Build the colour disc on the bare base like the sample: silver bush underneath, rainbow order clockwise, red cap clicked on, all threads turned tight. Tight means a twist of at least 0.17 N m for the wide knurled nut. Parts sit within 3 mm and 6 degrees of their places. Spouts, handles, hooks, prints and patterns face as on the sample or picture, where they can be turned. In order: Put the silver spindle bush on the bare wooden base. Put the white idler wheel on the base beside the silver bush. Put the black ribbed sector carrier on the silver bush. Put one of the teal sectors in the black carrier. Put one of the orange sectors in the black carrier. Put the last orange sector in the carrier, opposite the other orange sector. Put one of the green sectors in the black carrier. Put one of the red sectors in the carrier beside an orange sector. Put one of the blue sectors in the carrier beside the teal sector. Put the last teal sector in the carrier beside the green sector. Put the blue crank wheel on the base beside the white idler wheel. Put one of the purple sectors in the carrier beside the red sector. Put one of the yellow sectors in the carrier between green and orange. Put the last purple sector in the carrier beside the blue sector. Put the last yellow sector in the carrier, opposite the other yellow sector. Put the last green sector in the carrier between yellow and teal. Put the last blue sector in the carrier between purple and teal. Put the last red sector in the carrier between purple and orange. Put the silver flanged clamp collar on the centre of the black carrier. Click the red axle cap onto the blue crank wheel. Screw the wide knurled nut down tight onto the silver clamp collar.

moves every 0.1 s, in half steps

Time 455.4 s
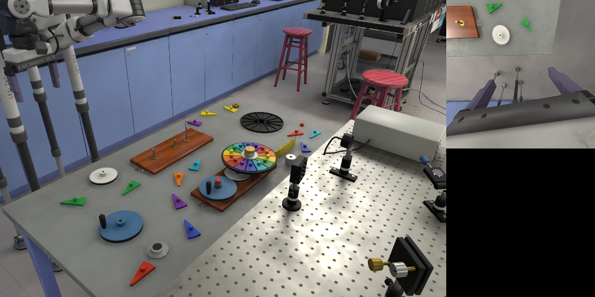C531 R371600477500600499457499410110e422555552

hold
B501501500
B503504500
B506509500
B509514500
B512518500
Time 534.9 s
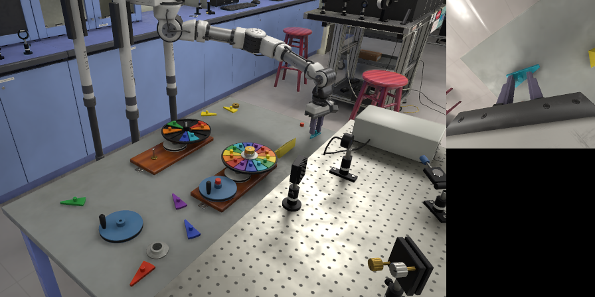C531 R596673567500600499419500441026e532598630

hold
R500500500500500500482
hold
hold
hold
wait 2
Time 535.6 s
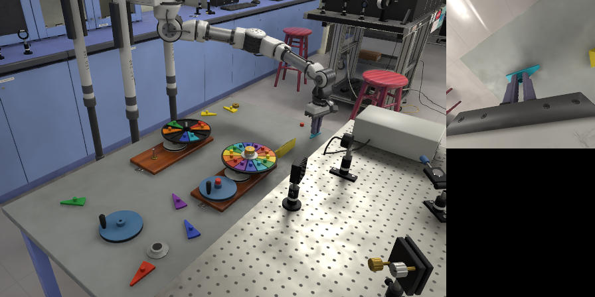C531 R596673567500600499419500441010e532598630

hold
hold
R493482498500500500497
R480462498500496500500
R451448496500488500500e505458545
R419448495500482500500
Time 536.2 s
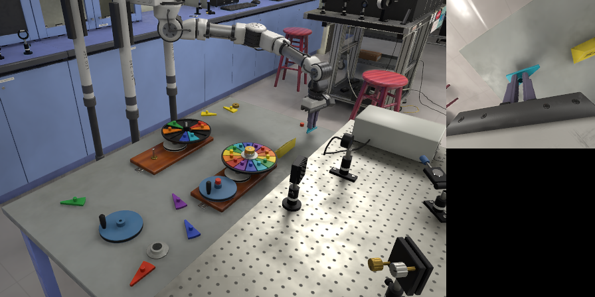C531 R588665566501600499423500437010e532594635

R394458495500476500500
R383470493500474500500e497474558
R379476491501472502500
R377480490500472503500e494474535
R377480490500472503500
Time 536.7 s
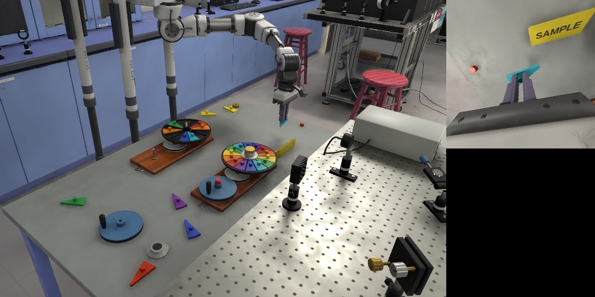C531 R557658563501600500440500420010e532586649

R377480493500472503500
R379478491500472500500e497480510
R379478491500472500500e498478501
R377478490500474503500e500478490
R377480490500474503500
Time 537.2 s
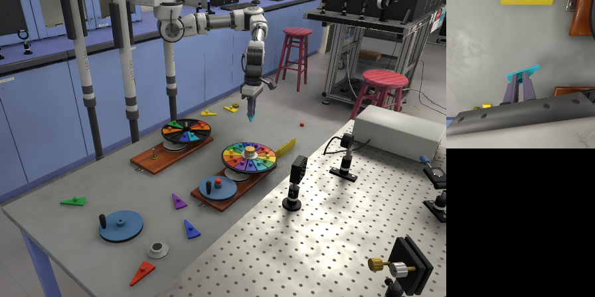C531 R525652561501600500462500408010e531580651

R377480490501472502500
R379480491501472502500e504488466
R377478490498472501500e502480458
R379480491498472501500
R379480491501472502500
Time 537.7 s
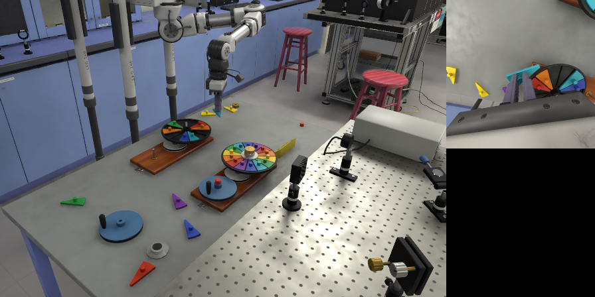C531 R492647559501600500487500401010e532576641

R380480490501472502500e499484424
R380486490500474500500e493484411
R383494490498474501500e488488407
R397522492500476503500
R419548495501480502500
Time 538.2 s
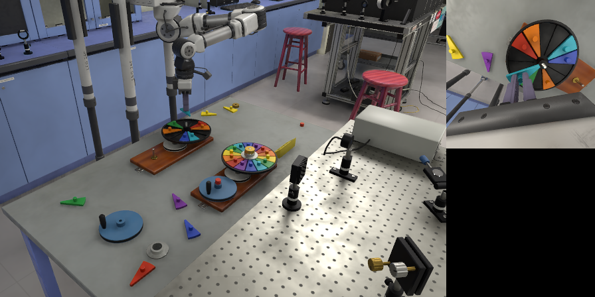C531 R463648556500600500510500400010e530573618

R455556497
R482546499
R497526500
hold
hold
hold
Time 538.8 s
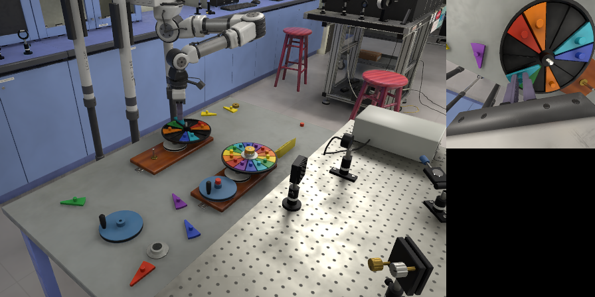C531 R459656556500600500512500401010e529579610

R500510500
R500518500
R500518500
R500514500498498501507
R500508500
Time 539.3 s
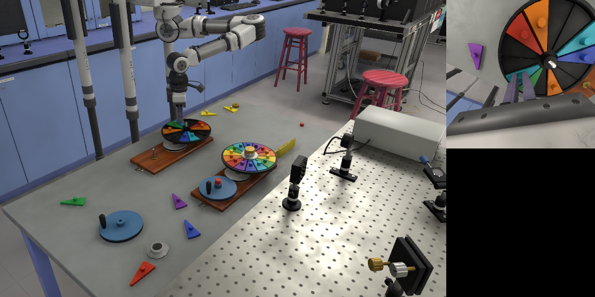C531 R459659556500600500512500401010e529581610

R500502500500500500500
hold
hold
hold
R500478500e498480501
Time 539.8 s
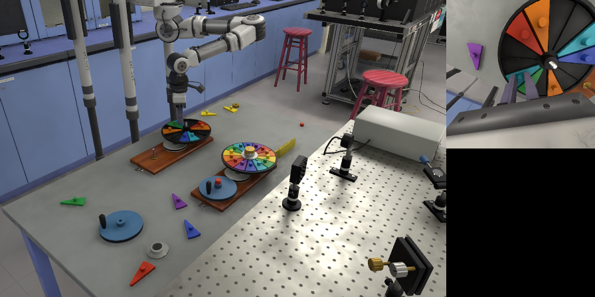C531 R459660556500600500513500401017e529581610

R500454500
R500444500
R500450500
R500470500
R500490500
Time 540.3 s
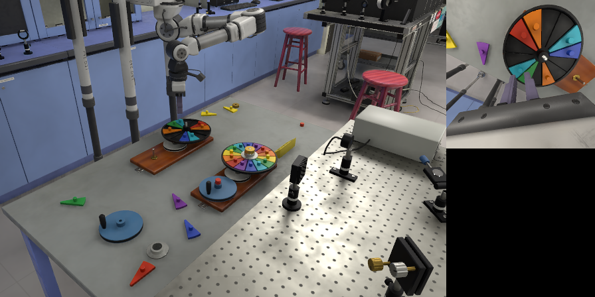C531 R459648556500600500513500401017e529575612

hold
hold
B500499500
B499497500
B499493500
B498489500
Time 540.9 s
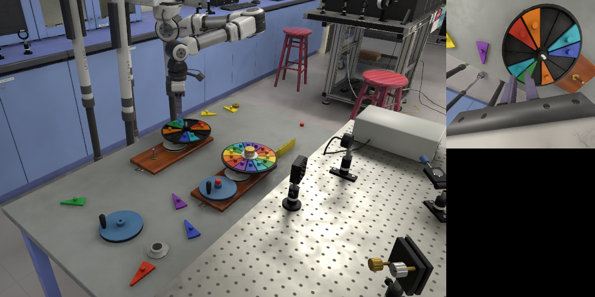C531 R458648555500600500513500401017e528575611

B497486500
B497483500
B496479500
B496476500
B495473500
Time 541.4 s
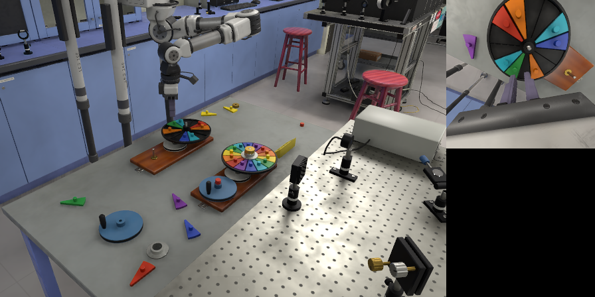C531 R452648547500600500513500401017e522575603

B495470500
B494467500
B494465500
B493463500
B493461500
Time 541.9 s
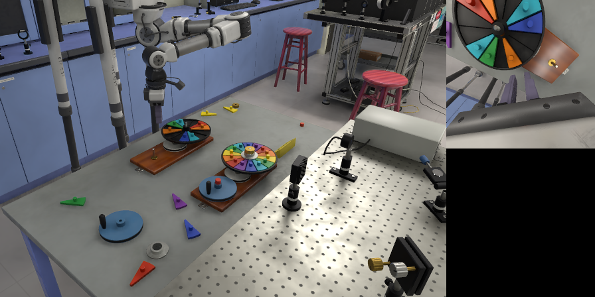C531 R442648532500600500513500401017e511575588

B492459500
B492457500
B492456500
B492456500
B492455500
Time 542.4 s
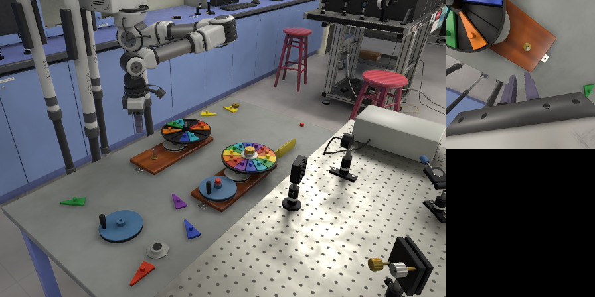C531 R428648513500600500513500401017e498575569

B492454500
B492454500
B492455500
B492455500
B492456500
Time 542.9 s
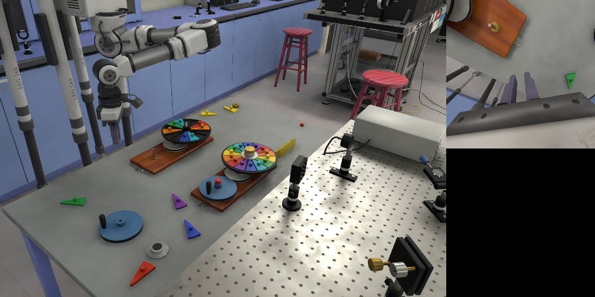C531 R415648495500600500513500401017e483575549

B492457500
B492458500
B493459500
B493461500
B493464500
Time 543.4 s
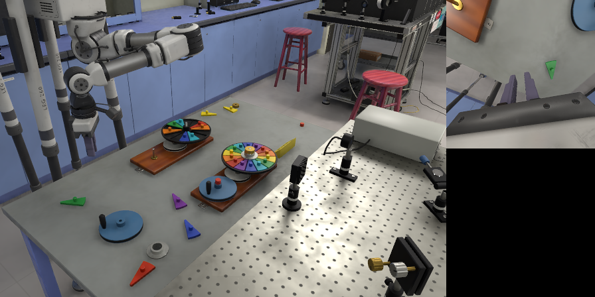C531 R400648475500600500513500401017e470575531

B494467500
B494469500
B495471500
B495474500
B496478500
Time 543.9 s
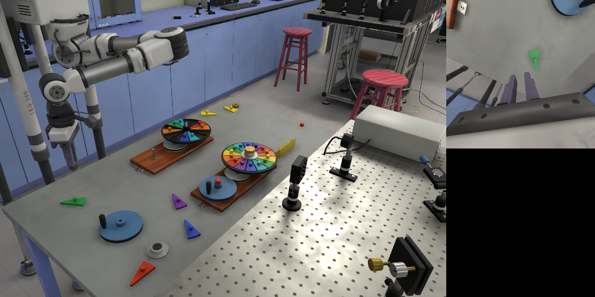C531 R390648462500600500513500401017e460575518

B497481500
B497484500
B498488500
B498491500
B499495500
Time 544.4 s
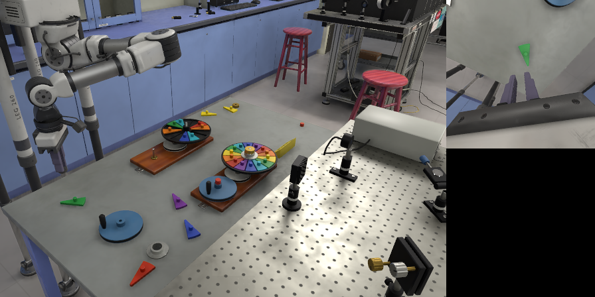C531 R385648455500600500513500401017e455575511

hold
hold
R518504491500498500524
R538508477500496500500
R565512459500492500500
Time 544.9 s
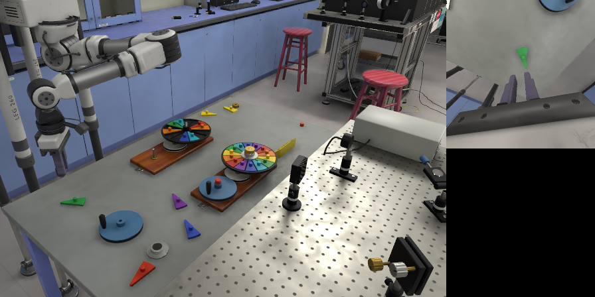C531 R388648454500600500514500401017e456575513

R586516448500488500500e506512521
R600520439500486500500e505512516
R603522437499486498500e504510512
R604524438499486498500e501516502
R603524440499488498500e501520494
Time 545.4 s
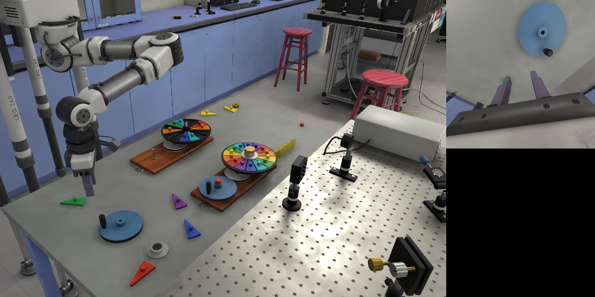C531 R412653439500600500525500403041e457579516

R594536441500488500500e500528487
R582550448500490500500e498534481
R552552466499494498500e498532484
R525544483499496498500e498522491
R508524494
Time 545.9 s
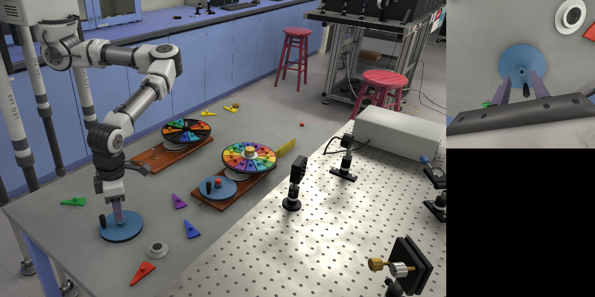C531 R432665427500600500533500406041e456587512

hold
hold
hold
R500490500
R500484500
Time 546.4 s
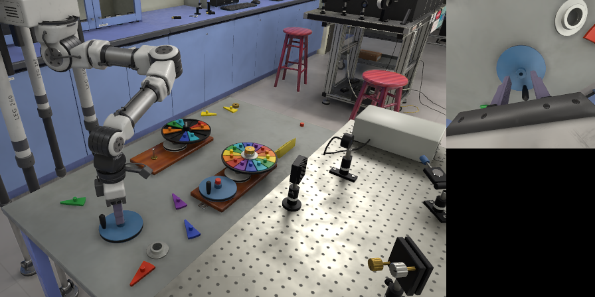C531 R433665427500600500534500406041e456587512

R500504500
R500530500
R500536500
R500526500
R499516498
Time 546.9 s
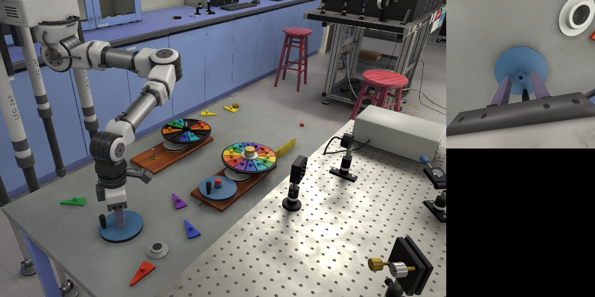C531 R433670427500600500534500406041e456590512

R499510498
R500508500
R500508500
Re500498500
hold
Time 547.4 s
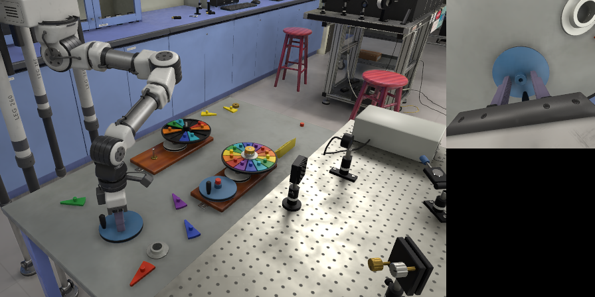C531 R433672426500600500534500406041e456591511

hold
R501500502500500500479
hold
hold
hold
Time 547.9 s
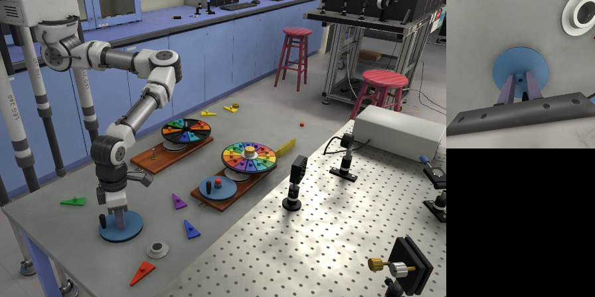C531 R433672427500600500534500406023e456591511

R500500500500500500494
hold
hold
R501482507500498500500
R503464523500496500500
R507456558500488500500
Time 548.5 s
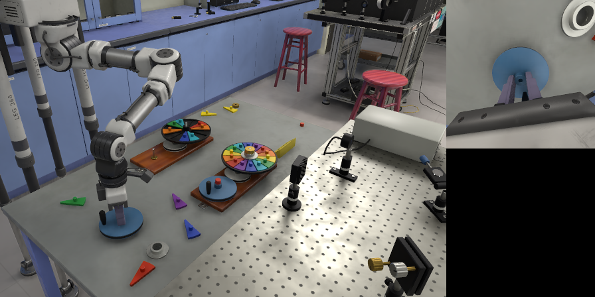C531 R433669429500600500535500406023e457589514

R509460592500482500500e515462590
R512468615500478500500e511458611
R513474623501476502500e504468622
R513476623501474502500e495474626
R513478623500474500500e484474625
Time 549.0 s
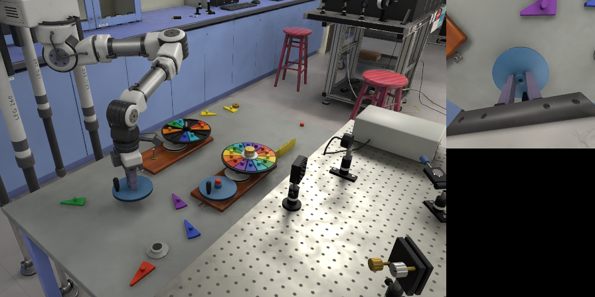C531 R436661457500600499553499415023e458580543

R511480624500474500500e473474631
R514480624501476502500e462474632
R514480624501476502500e449474632
R513478623502474499500e436472629
R511482621502476499500e426474622
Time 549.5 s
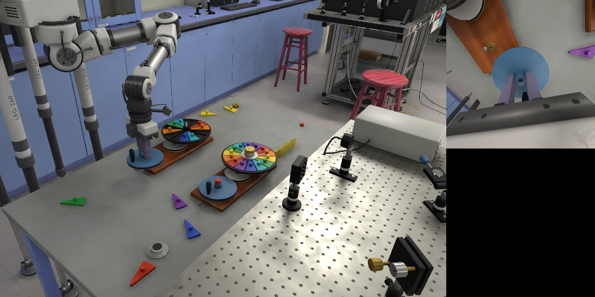C531 R439656490500600499571499429023e446573578

R511488611501478502500e421480610
R509500582501482502500e438490580
R506512549500490500500e462500543
R502512522500496500500
R501504507
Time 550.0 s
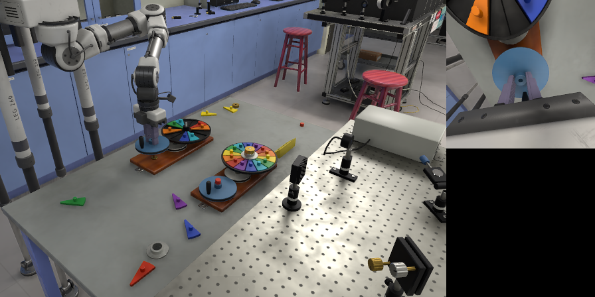C531 R441656509500600500579500439023e433571596

R501498502
hold
hold
hold
R500506500
R500514500
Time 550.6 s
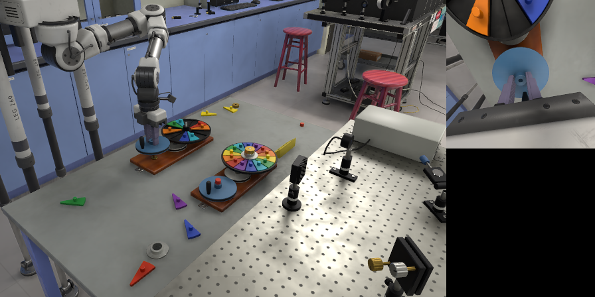C531 R441657510500600500579500439023e433572596

R500518500
R500520500
R500524500
R498530501
R500530500
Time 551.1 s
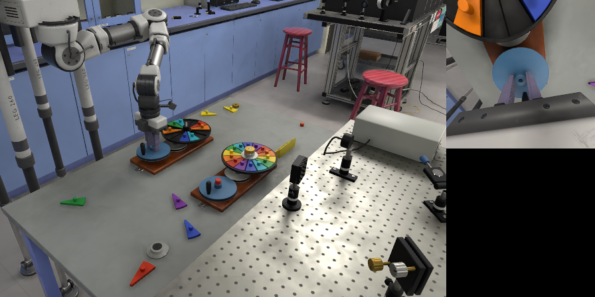C531 R441664510500600499579499439023e434576596

R500526500
R500518500
R500510500
R500504500
hold
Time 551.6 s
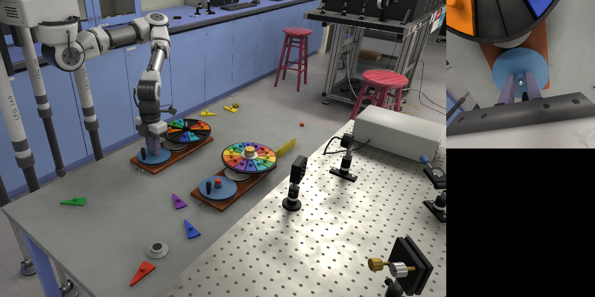C531 R441668510500600500580500439023e435579595

hold
hold
R498500501500500500510
hold
hold
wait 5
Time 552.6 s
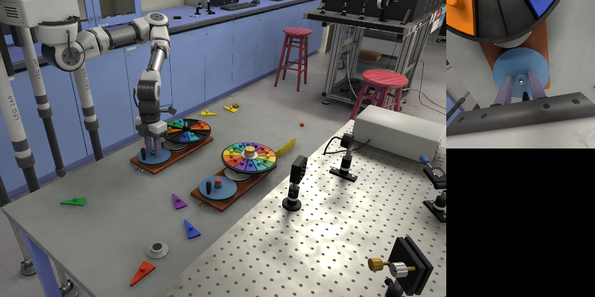C531 R441668510500600500580500439033e435579595

R500480500e497480500
R504458505502506499493
R511434524502522499500
R517422545500540500500
R528432567498562501500
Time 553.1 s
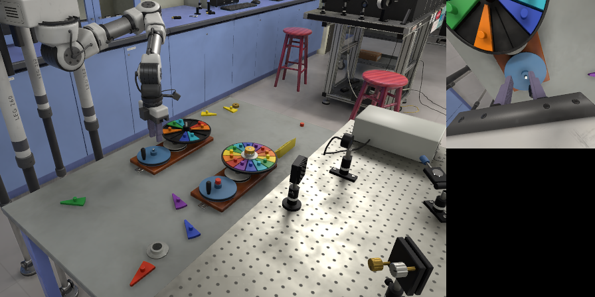C531 R444653516501600500565499424027e428570600

R534454582500578500500
R539478591501586502500e419488556
R537494593501588502500e428496544
R537504593500588500500
R537510593502588499500
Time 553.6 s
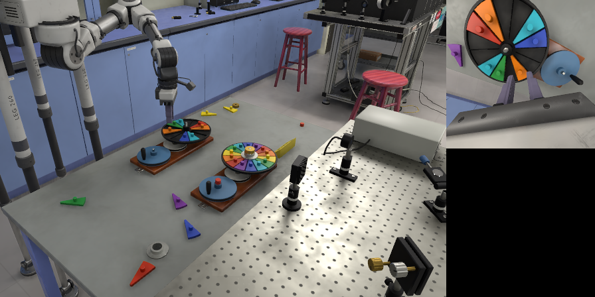C531 R454649541500600499492499400026e407567614

R537514593502588499500
R537514593502588499500e453514522
R539514591500588500500e460510517
R539518591500588500500
R536524591502588499500
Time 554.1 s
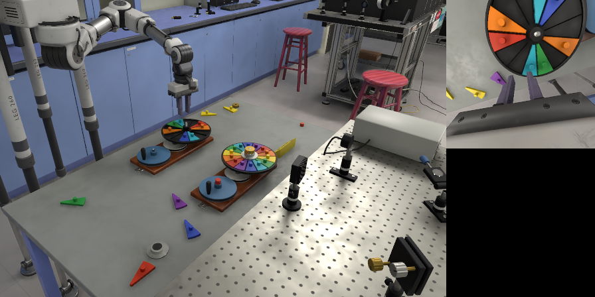C531 R464654565500600499423500436026e395572619

R536530591502588499500
R534542585502582499500e488528507
R531554575500572500500e498528504
R521552550502550499500
R510542523502526499500
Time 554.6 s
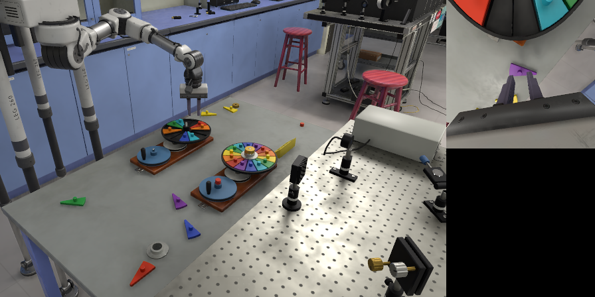C531 R471665584500600500400500491026e392580621

R503524508
hold
hold
hold
hold
R500488500
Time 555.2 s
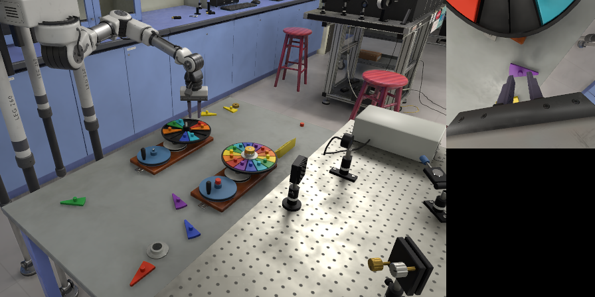C531 R471667584501600500400501493026e392582621

R500482500
R500502500
R502528499
R502534499
R500526500
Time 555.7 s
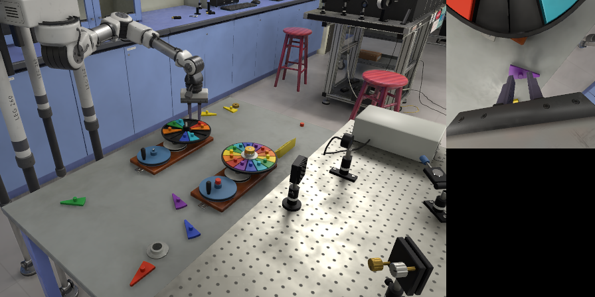C531 R471670584500600500400500493026e393584621

R500516500
R500510500
R500508500
R500508500
hold
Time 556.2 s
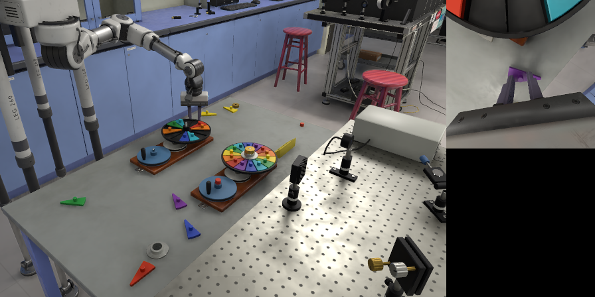C531 R471673584501600500400501493026e393586621

hold
R500500500500500500483
hold
hold
hold
hold
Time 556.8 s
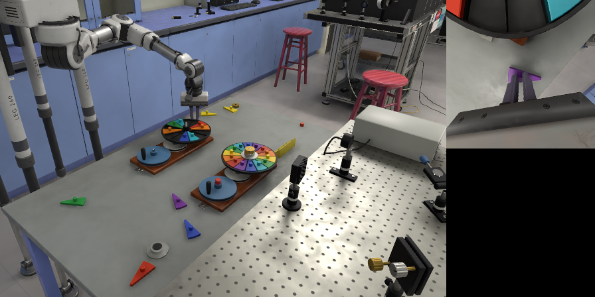C531 R471673584501600500400501493010e393586621

R500500500500500500497
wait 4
R500480497500496500500e502482499
R499456493500490500500
R503432478500466500500
R502422460500440500500e506458495
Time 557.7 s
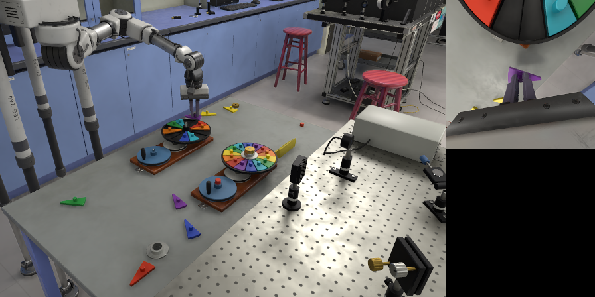C531 R472663581501600500403501475010e393581621

R502434448500422500500e518462491
R504454441500414500500e529470488
R504470441498410501500e530476486
R503478439498408501500
R503488439500408500500
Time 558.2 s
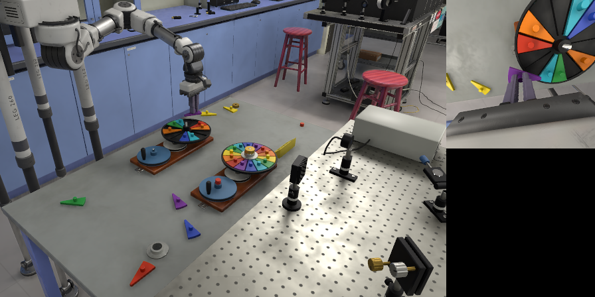C531 R472652565500600500450500413010e400573618

R504496441500414500500e538490483
R503510455500432500500
R502522470500454500500
R500518484499476498500
hold
